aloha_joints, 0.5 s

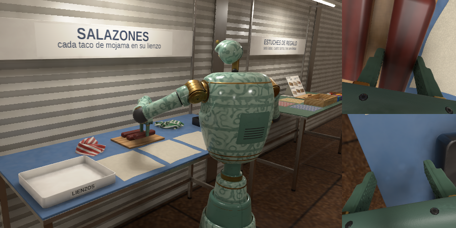R joints 32 39 -31 122 160 163 43, 374 -240 100, -1 0 -100, 92 39 -1, 72. L joints 39 58 -38 97 102 -115 0, 442 399 67, 1 1 -100, -90 -44 -1, 44. Torso joints 402. Base. Camera -1288 900 643, 90 -36 -24, -36 -93 2
[0.675, 1.010, -0.657, 1.692, 1.782, -2.014, -0.009, 0.40, 0.557, 0.677, -0.543, 2.136, 2.796, 2.851, 0.755, 0.65, 0.402, 0.000, 0.000, 0.000]

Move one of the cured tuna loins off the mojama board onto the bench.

[0.737, 0.977, -0.733, 1.798, 1.828, -2.085, 0.166, 0.37, 0.555, 0.677, -0.541, 2.136, 2.797, 2.849, 0.755, 0.65, 0.403, 0.000, 0.000, 0.000]
